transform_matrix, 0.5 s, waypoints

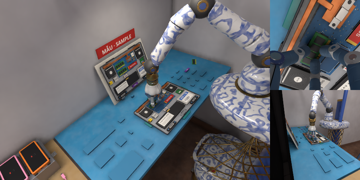R 461 254 30, -1 -1 -100, -100 0 1, 18, tips 0 -17 147, 15 9 147, -14 8 146. Base. Camera 4 794 775, 56 -49 -67, -74 -67 -12
matrix: -0.005 -1.000 -0.006 0.461 -1.000 0.005 -0.007 0.254 0.007 0.006 -1.000 0.030; gripper: 0.018; thumb: 0.000 -0.017 0.147; index: 0.015 0.009 0.147; middle: -0.014 0.008 0.146
base: 0.000 0.000 0.000

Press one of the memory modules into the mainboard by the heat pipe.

matrix: -0.005 -1.000 -0.006 0.461 -1.000 0.005 -0.007 0.253 0.007 0.006 -1.000 0.014; gripper: 0.003; thumb: 0.000 -0.010 0.144; index: 0.008 0.005 0.143; middle: -0.007 0.004 0.143
